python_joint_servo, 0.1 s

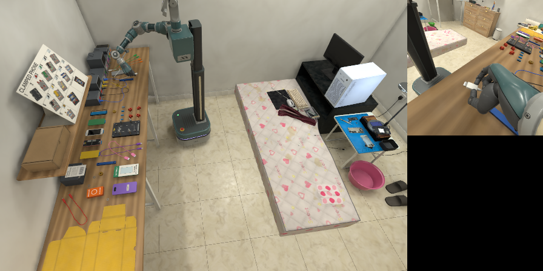R joints 80 43 -108 76 -43 76 102, 453 -145 44, -42 -2 -91, -21 97 7, 4, tips 19 33 106, 19 59 109, 7 45 62, -10 42 56, -22 42 51. Torso joints 700. Base. Camera 293 1606 1305, -16 -58 -80, -96 27 -1
arm.servo_j([1.398, 0.747, -1.885, 1.320, -0.745, 1.323, 1.777])
arm.gripper.move(0.004)
arm.move_thumb(0.019, 0.033, 0.106)
arm.move_index(0.019, 0.059, 0.109)
arm.move_middle(0.007, 0.045, 0.062)
arm.move_ring(-0.010, 0.042, 0.056)
arm.move_little(-0.022, 0.042, 0.051)
torso.move(0.700)
base.move(0.000, 0.000, 0.000)

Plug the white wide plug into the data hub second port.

arm.servo_j([1.424, 0.665, -1.900, 1.240, -0.807, 1.547, 1.595])
arm.gripper.move(0.000)
arm.move_thumb(0.019, 0.043, 0.101)
arm.move_index(0.021, 0.046, 0.102)
arm.move_middle(0.007, 0.045, 0.063)
arm.move_ring(-0.010, 0.042, 0.055)
arm.move_little(-0.021, 0.042, 0.051)
